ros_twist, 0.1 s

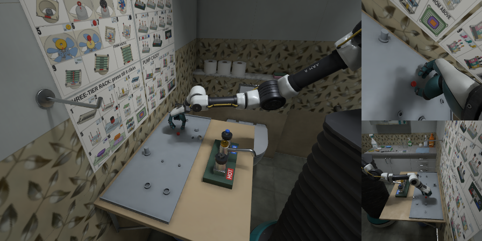R 535 -551 66, 0 1 -100, 86 -51 0, 32, tips 15 23 124, 24 70 125, 6 70 125, -10 41 66, -21 39 59. Base. Camera 641 253 638, -13 -83 -55, -98 17 -3

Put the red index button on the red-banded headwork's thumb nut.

twist: {linear: {x: 0.000, y: -0.004, z: -0.040}, angular: {x: 0.01, y: 0.05, z: 0.01}}
gripper: {position: 0.032}
thumb: {thumb_x: 0.000, thumb_y: 0.000, thumb_z: 0.000}
index: {index_x: 0.000, index_y: 0.000, index_z: 0.000}
middle: {middle_x: 0.000, middle_y: 0.000, middle_z: 0.000}
ring: {ring_x: 0.000, ring_y: 0.000, ring_z: 0.000}
little: {little_x: 0.000, little_y: 0.000, little_z: 0.000}
cmd_vel: {linear: {x: 0.000, y: 0.000}, angular: {z: 0.00}}
